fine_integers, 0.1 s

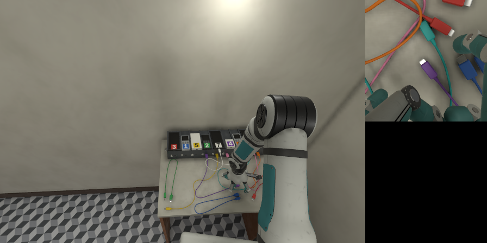R 499 -55 40, 8 -20 -98, -36 91 -22, 39, tips 0 28 100, 57 -18 146, 16 22 108, -16 22 108, -56 -18 147. Base. Camera 25 195 922, 72 8 -69, 11 -99 0
49864,-5467,4039,-5740,30323,-3348,3875,0,2781,10035,5674,-1815,14646,1580,2224,10808,-1591,2184,10819,-5631,-1844,14678,0,0,0

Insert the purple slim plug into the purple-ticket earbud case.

50136,-5823,3489,-5583,30286,-3465,3839,0,2776,10039,5663,-1801,14650,1571,2221,10811,-1581,2180,10818,-5605,-1839,14702,1,2,-2
